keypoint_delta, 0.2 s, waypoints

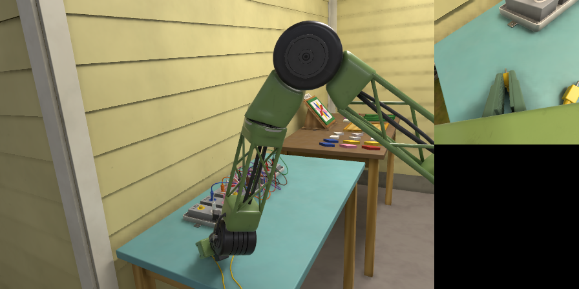R -83 572 885, -37 58 73, 89 0 46, 11. Base. Camera 1400, -2 26 97, 100 8 0

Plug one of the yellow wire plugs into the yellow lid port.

R500487501510496507491496497 B500500500
